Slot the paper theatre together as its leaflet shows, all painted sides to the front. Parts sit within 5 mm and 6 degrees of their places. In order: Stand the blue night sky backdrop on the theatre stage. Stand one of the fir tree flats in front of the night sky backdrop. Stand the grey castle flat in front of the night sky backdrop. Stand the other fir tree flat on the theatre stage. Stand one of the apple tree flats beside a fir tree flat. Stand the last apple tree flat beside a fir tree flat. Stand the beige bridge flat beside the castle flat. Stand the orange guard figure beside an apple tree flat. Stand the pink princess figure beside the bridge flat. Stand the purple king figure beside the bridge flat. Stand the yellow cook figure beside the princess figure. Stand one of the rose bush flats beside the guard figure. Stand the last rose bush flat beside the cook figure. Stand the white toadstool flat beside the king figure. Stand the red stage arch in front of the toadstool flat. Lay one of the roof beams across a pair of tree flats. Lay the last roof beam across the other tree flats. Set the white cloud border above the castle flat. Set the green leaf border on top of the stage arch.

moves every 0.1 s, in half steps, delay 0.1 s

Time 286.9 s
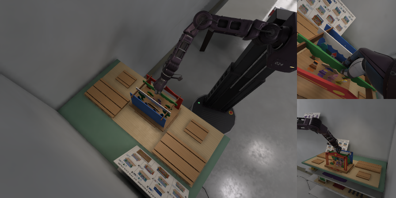C565 R513725365496600496432495427004t512529605i520544606m505546605r491536547l482535542e565641425

Rt500494500i500511500
Rt500499500i500509499r500498506l501498505
Ri500501499r500500504l500499502
Rr500500503l501498503
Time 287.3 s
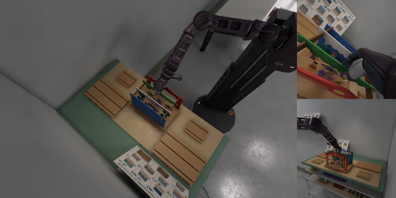C565 R513725365496600496432495427019t512523605i520556606m505554606r491534551l482533546e565641425

Rr500500502
Rl501499502
Rr500500502
R505498497r500500501
R505494497l500501501
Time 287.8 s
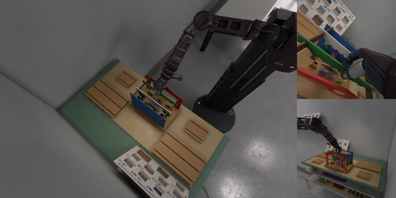C565 R513725365496600496432495427017t512525605i520554606m505554606r491534555l482532549e565641425

R503480498r500499501
R504464500
R506446503
R510432506
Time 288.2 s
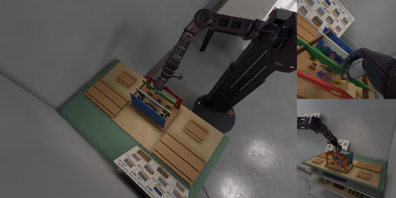C565 R513718365496600496432494427017t512525605i520554606m505554606r491533556l482533550e566638427

R522430518
R530436529t500495500i500505500m500505500
R534448536t500488500i500511500m500511500
R533460534
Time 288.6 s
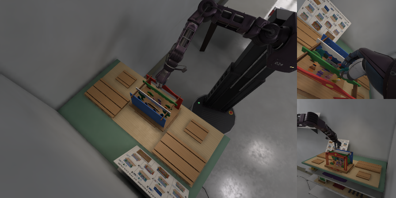C565 R518705371496600496432494427026t512520605i520559606m505559606r491533556l482533550e570630436

R526474526
R518484515
R510492506
hold
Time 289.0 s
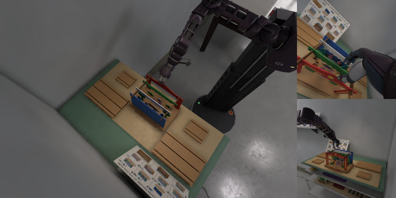C565 R521701375496600496432494427040t512513605i520565606m505565606r491533556l482533550e573627441

hold
hold
hold
hold
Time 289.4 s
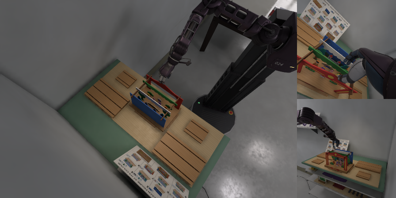C565 R521701375496600496432494427040t512513605i520565606m505565606r491533556l482533550e573626441

hold
hold
R503500498
hold
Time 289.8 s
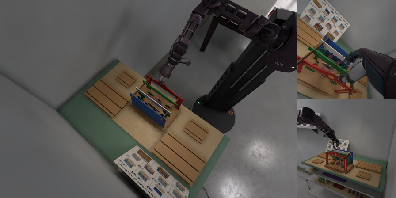C565 R521701375496600496432494427040t512513605i520565606m505565606r491533556l482533550e573626441

done
